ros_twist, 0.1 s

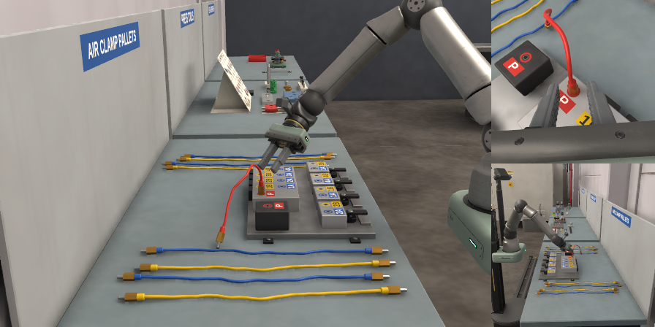R 575 -153 124, 53 58 -63, 74 -67 1, 32. Base. Camera 587 1189 552, 3 -95 -30, -100 -3 -2

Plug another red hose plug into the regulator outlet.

twist: {linear: {x: -0.007, y: -0.018, z: 0.162}, angular: {x: -0.32, y: 0.37, z: -0.91}}
gripper: {position: 0.032}
cmd_vel: {linear: {x: 0.000, y: 0.000}, angular: {z: 0.00}}
